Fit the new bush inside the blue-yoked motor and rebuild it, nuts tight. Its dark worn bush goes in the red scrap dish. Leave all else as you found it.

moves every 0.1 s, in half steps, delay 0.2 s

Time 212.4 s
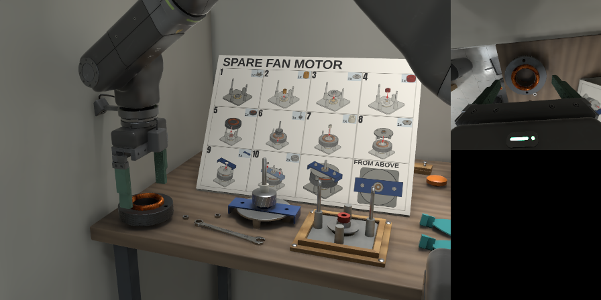C517 R461583450500600500538500592110e509465397

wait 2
R503514500
R503530500
R501536498
R501534498
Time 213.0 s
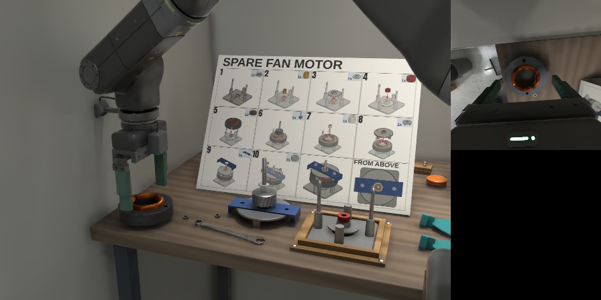C517 R461585450500600500538500593110e509466397

R501524498
R503516500
hold
R501502498
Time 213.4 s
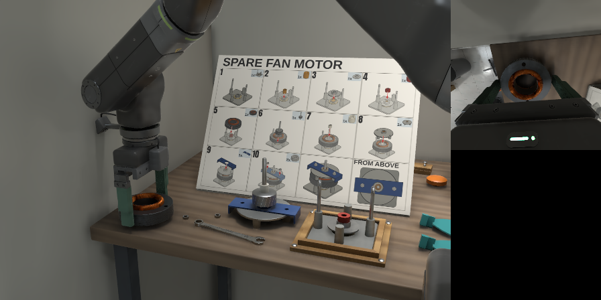C517 R461591450500600500538500593110e506470398

R501498498500498500460
R501498498500498500460
R503498500500500500460
hold
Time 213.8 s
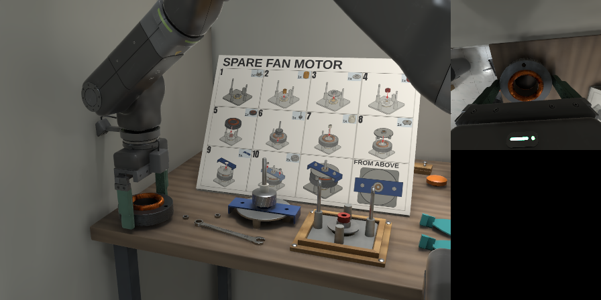C517 R461593450500600500537500593110e506471399

R501498498500500500490
R501498498500500500490
R501498498500500500490
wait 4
R503476500
R503450500
R500416500
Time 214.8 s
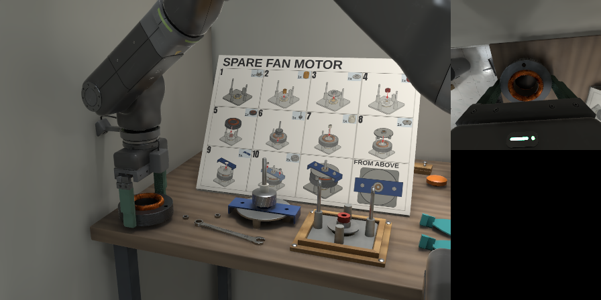C517 R461593450500600500537500593099e506471398

R504392498
R517392495
R533408490
R559438483
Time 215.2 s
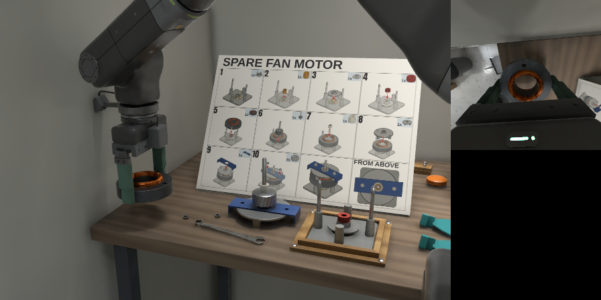C517 R461581450500600500537500593099e511462395

R580460476
R595476473500502500500
R598482473
R599486471
